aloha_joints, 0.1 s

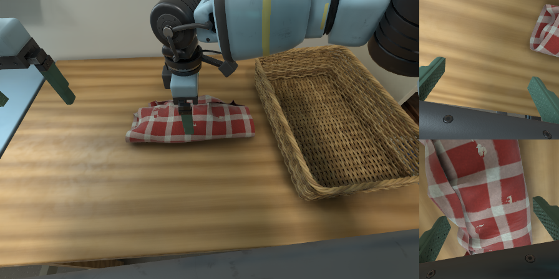R joints 132 7 -106 78 -76 79 -16, 543 1 71, -1 -1 -100, -99 10 0, 110. L joints 149 51 -108 104 108 -89 46, 500 269 182, 0 -1 -100, -8 -100 1, 110. Torso joints 350. Base. Camera 204 -8 438, 56 -6 -83, -11 -99 0
[2.603, 0.885, -1.887, 1.820, 1.890, -1.559, 0.808, 1.00, 2.300, 0.130, -1.849, 1.366, -1.330, 1.373, -0.284, 1.00, 0.350, 0.000, 0.000, 0.000]

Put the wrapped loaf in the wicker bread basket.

[2.602, 0.884, -1.887, 1.820, 1.890, -1.560, 0.808, 1.00, 2.274, 0.133, -1.864, 1.377, -1.353, 1.347, -0.267, 1.00, 0.350, 0.000, 0.000, 0.000]
